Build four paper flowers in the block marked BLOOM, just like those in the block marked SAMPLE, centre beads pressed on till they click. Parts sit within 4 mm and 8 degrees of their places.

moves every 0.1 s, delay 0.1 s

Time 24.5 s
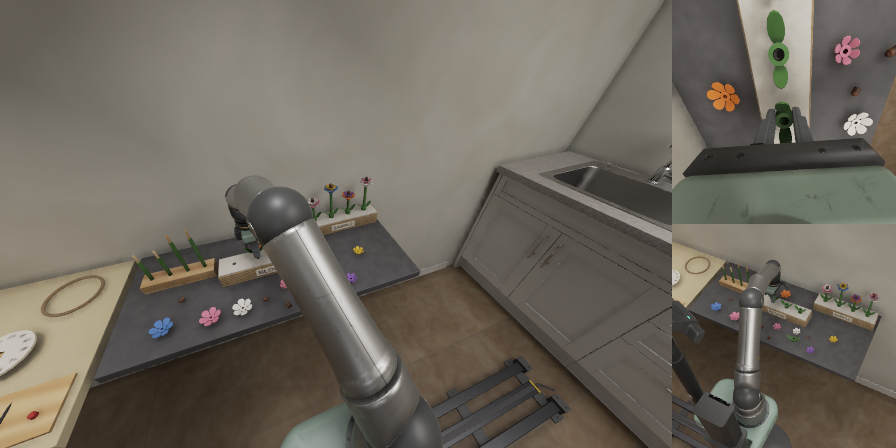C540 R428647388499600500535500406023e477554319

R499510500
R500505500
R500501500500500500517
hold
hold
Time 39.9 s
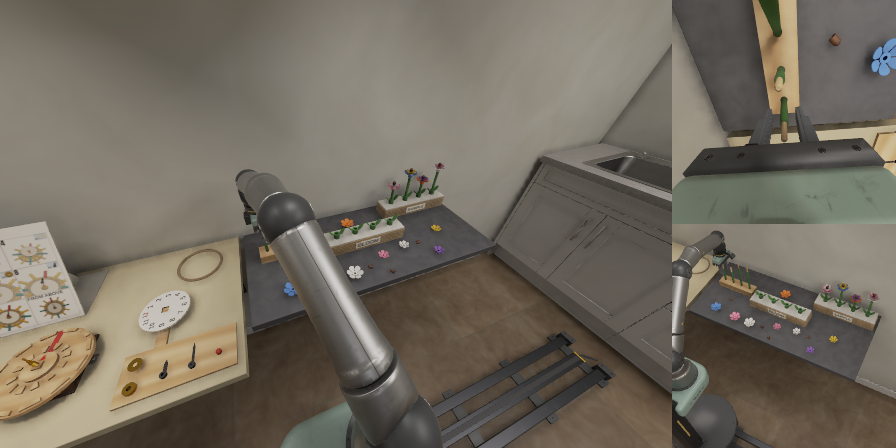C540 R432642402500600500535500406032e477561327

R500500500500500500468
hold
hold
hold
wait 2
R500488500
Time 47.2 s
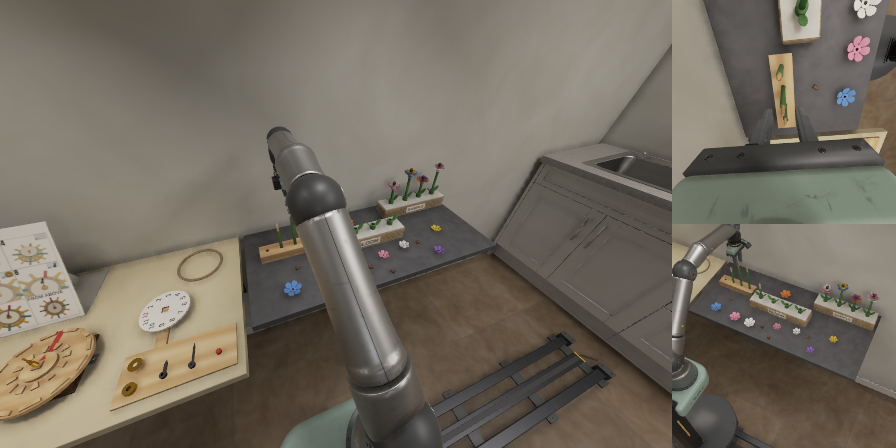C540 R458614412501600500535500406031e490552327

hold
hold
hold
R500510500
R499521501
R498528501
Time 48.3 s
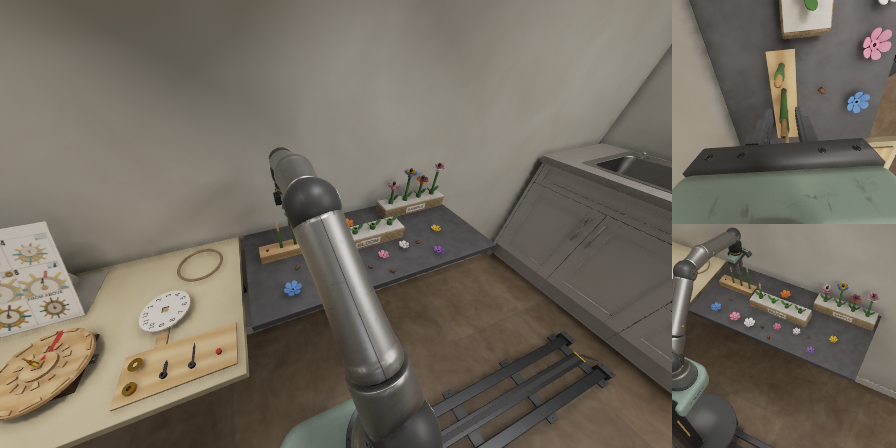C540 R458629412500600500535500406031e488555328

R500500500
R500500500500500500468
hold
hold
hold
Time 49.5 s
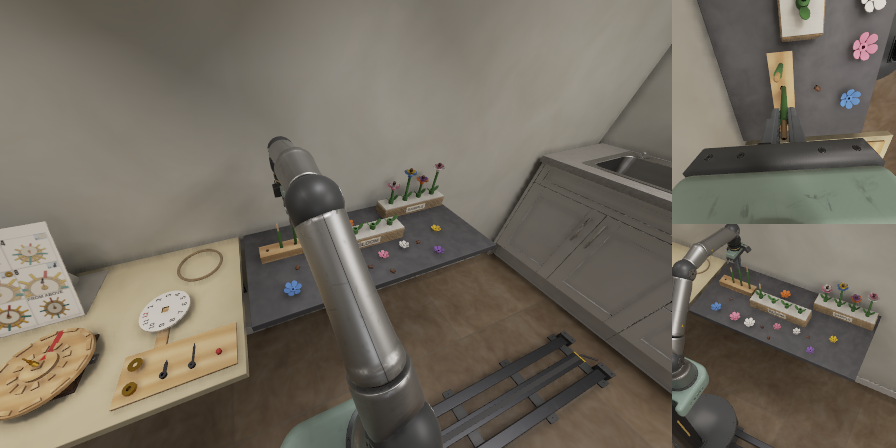C540 R459619411500600500535500406010e489553327

R541475478
R551477478
R557481482500500500500
R560484491
R561485501
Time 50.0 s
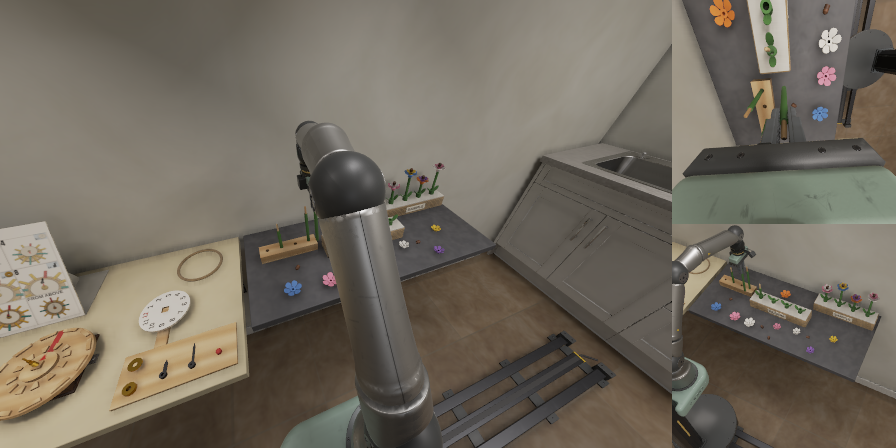C540 R485606401500600501535501406010e502538313

R559489514
R555491526
R545495536
R535499540
R522505533
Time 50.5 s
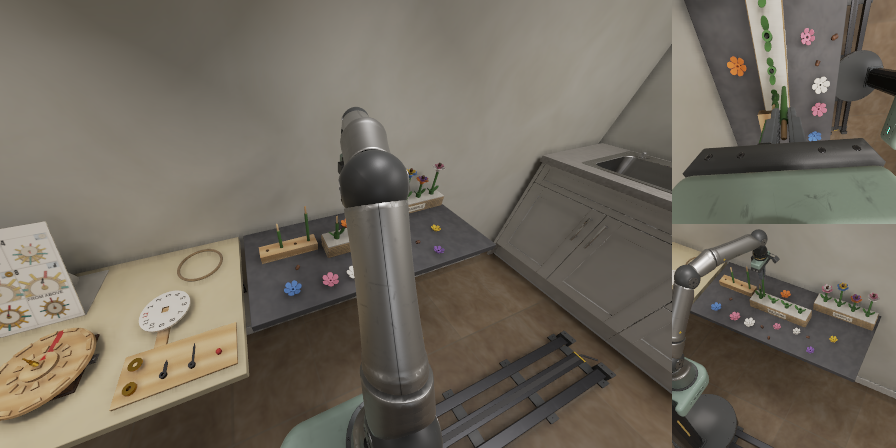C540 R513601413500600500535500406010e511540320

R511510523
R503514511
R501518503
R500512500
hold
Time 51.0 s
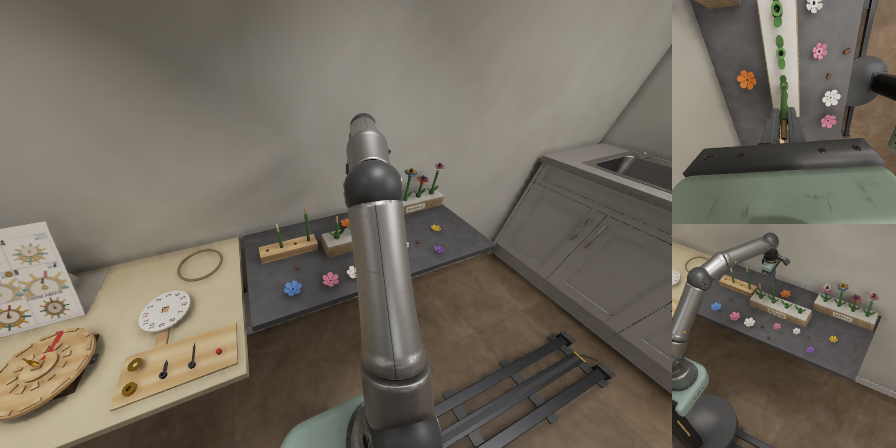C540 R518608421500600500535500406010e514548331

hold
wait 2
R499501500
R498503500
R498505499
R500506499
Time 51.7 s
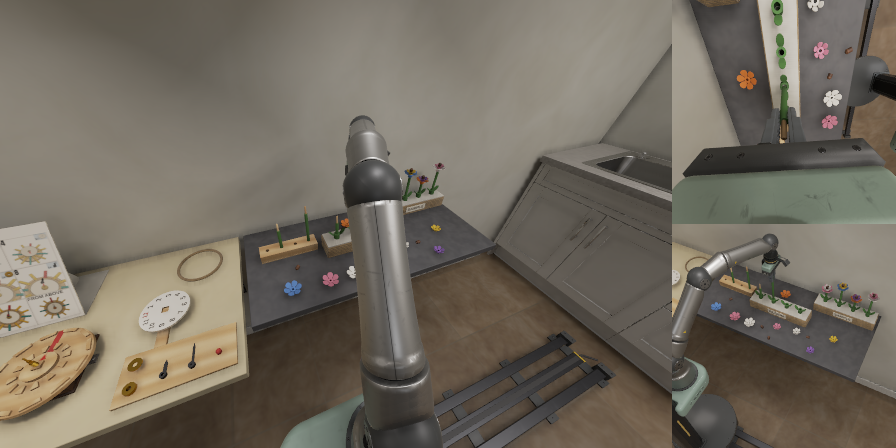C540 R518609421500600500535500406010e513548331

R500505500
R500506501
R500506500
R500505500
R500505500
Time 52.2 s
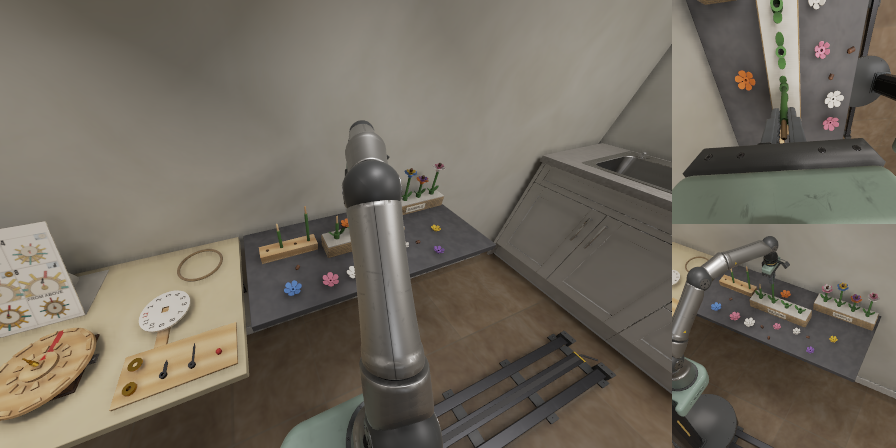C540 R518612421500600500535500406010e513548331

R500506500
R501506500
R500505500
R500505500
R500505500
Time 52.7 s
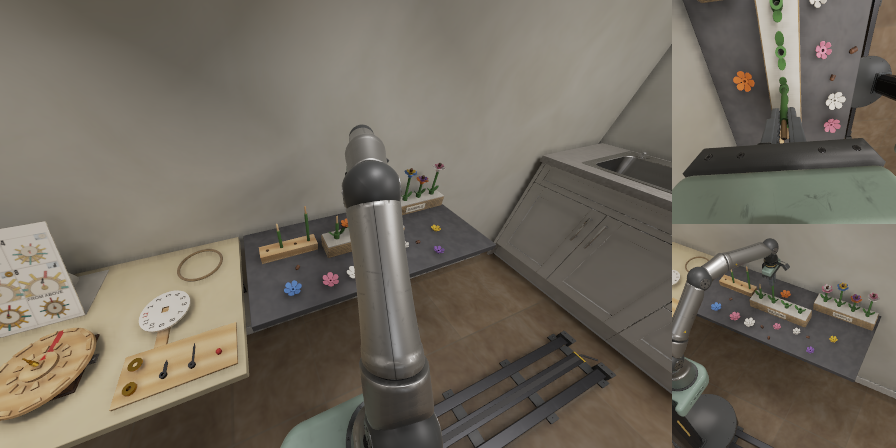C540 R518615421500600500535500406010e513549331

R500504500
hold
hold
R500513500
R500524500
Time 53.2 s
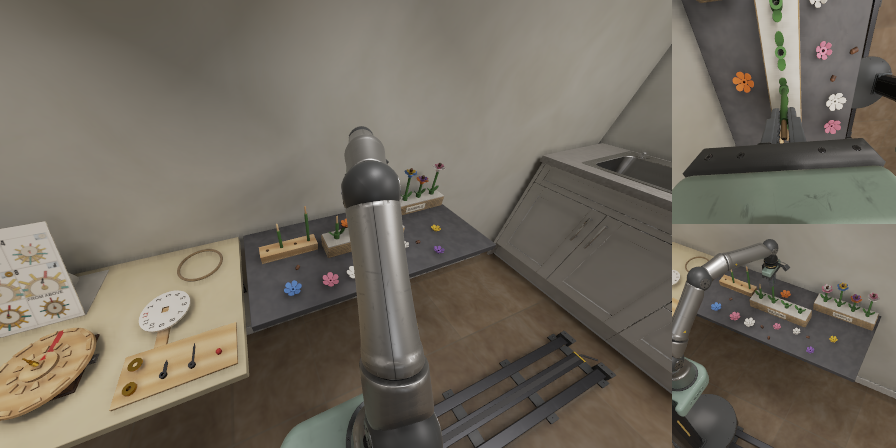C540 R518617421501600500535500406010e513549331

R500523500
R500515500
R500508500
R500503500500500500517
hold
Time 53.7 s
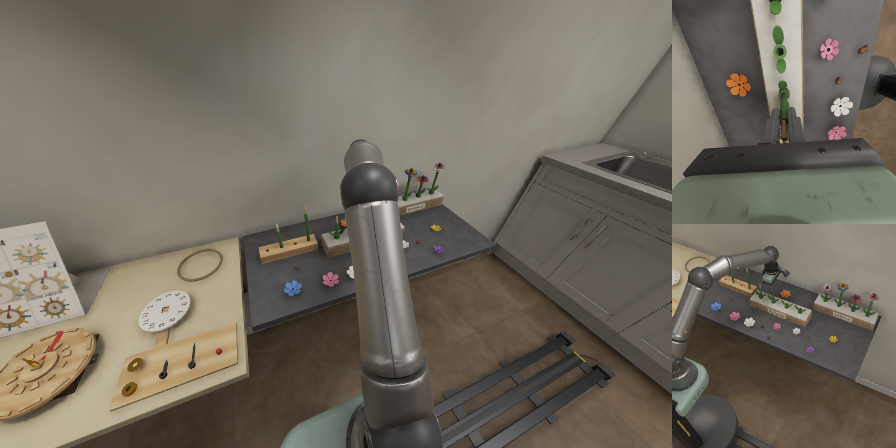C540 R518626421500600500535500406010e512550332

hold
hold
hold
hold
R500487500
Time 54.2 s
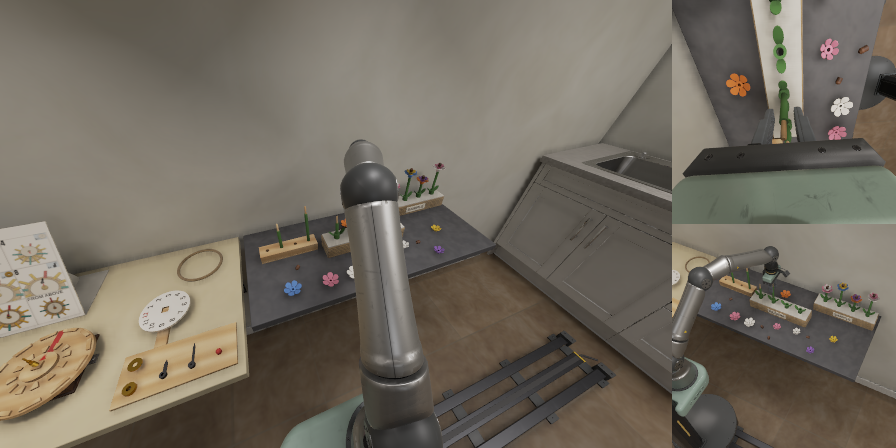C540 R518626421500600500535500406027e512550332

R500473500
R500465499
R497464499
R485469497
R470478495
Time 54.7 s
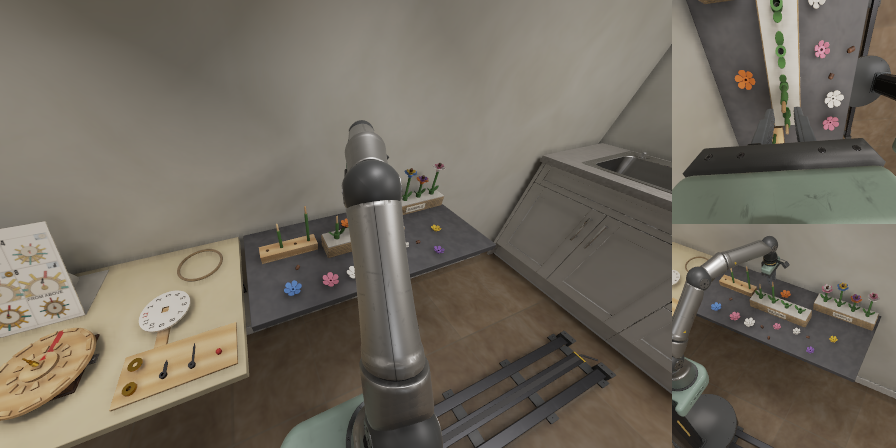C540 R516610421500600501535501406027e513548330

R454489492
R444497489500500500503
R439503487
R439507487
R440511488
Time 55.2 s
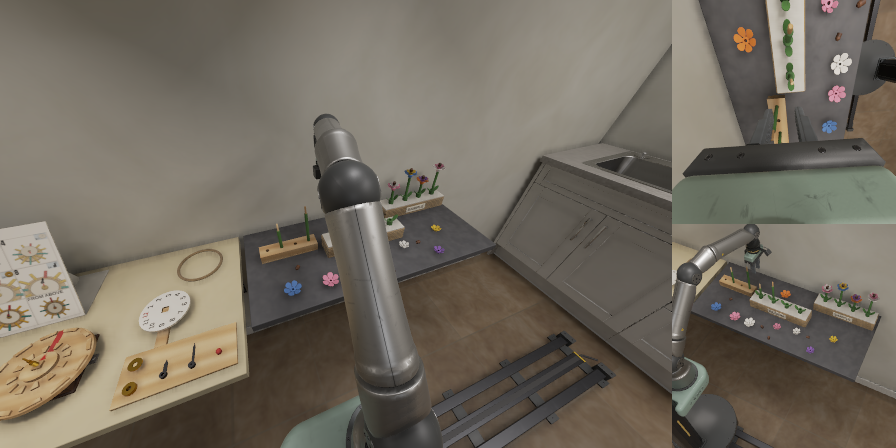C540 R488607415500600501535501406030e503546326

R441514489
R441518489
R442521488
R448524489
R456527491
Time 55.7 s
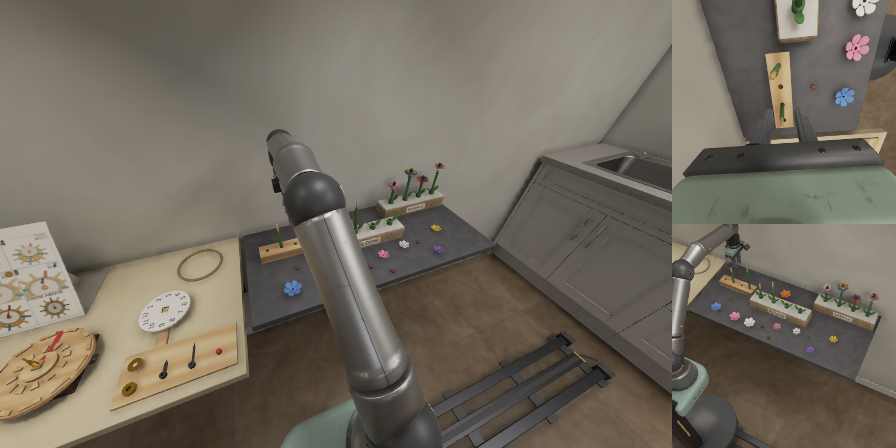C540 R456616409500600500535500406030e490550324

R471526495
R485521497
R495511499
R499503500
hold
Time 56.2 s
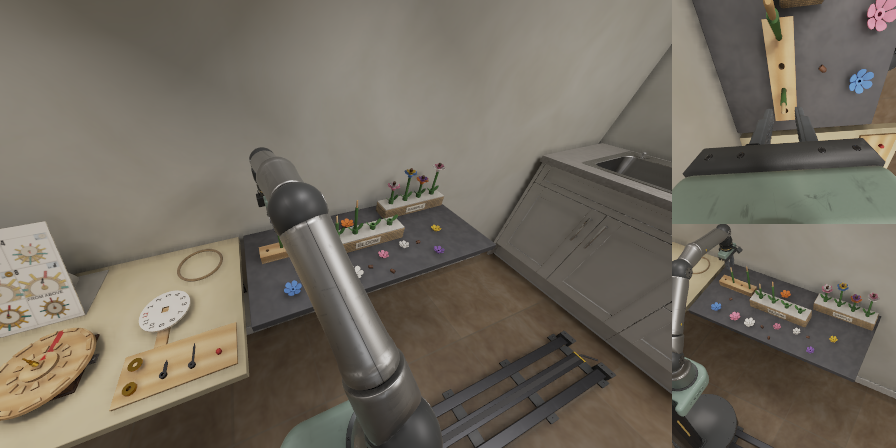C540 R445627407500600500535500406030e482555325

hold
hold
R500510500
R499522500
R498528500
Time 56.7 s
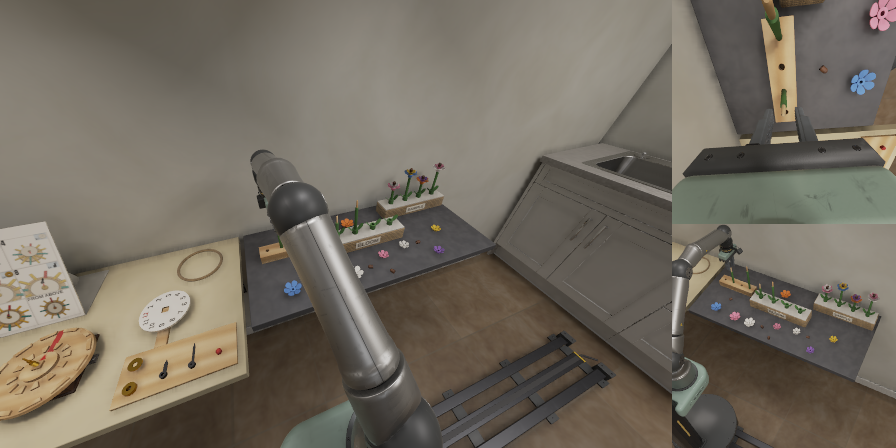C540 R445630407500600501535500406030e482555326

R499528500
R500523500
R500515500
R500507500
hold
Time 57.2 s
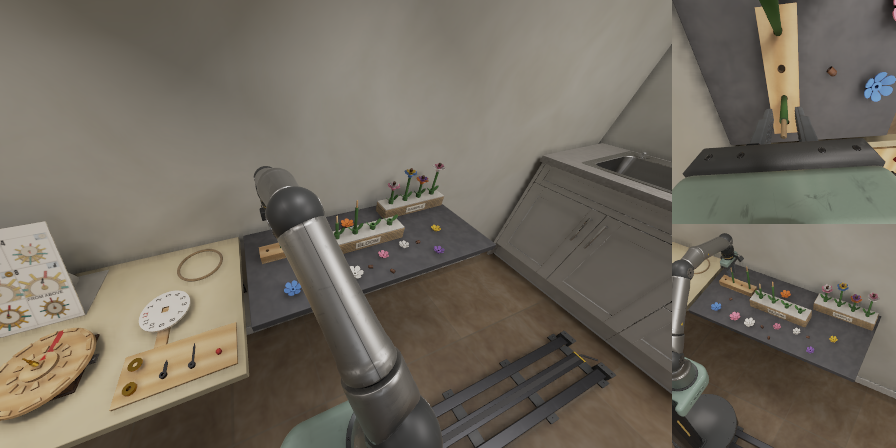C540 R445642407500600501535501406030e481558327

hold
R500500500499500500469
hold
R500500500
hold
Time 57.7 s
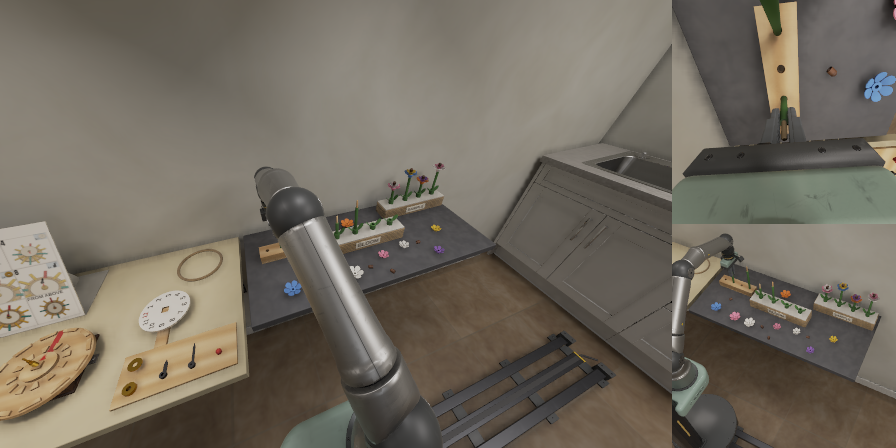C540 R445642407500600500535500406010e481559328

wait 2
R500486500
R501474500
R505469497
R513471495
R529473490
